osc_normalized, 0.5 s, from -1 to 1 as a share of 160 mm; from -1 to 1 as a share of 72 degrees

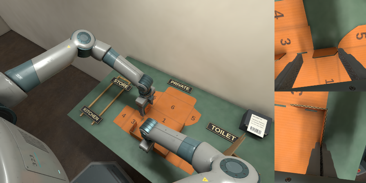R 466 -152 52, 0 0 -100, -99 -16 0, 2. L 617 26 62, 0 0 -100, 99 16 0, 90. Base. Camera 287 -339 946, 35 46 -81, 71 -70 -9

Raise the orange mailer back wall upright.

[0.000, 0.000, 0.000, 0.000, 0.000, 0.000, 1.00, -0.280, -0.046, 0.156, 0.000, 0.000, 0.000, -0.40, 0.000, 0.000, 0.000]
